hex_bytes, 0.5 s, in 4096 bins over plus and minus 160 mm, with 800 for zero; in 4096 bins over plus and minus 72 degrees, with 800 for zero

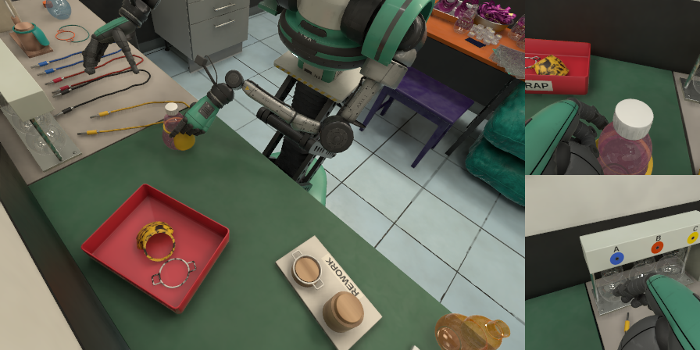R -359 481 688, 9 76 -64, -99 0 -14, 96, tips 15 -12 123, 21 106 124, 4 107 125, -12 107 122, -28 105 102. L -194 627 639, -65 74 17, 27 1 96, 46, tips 15 -5 124, 15 -88 125, 7 -44 67, -10 -42 59, -22 -41 53. Base. Camera 711, 8 80 60, 99 -10 0

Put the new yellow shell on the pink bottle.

8008008008008008000008008008008008008008008008008008008008008008007DE7FD81C800800800AC48008008008097F27FE80080080080180180C80880D80C800800800
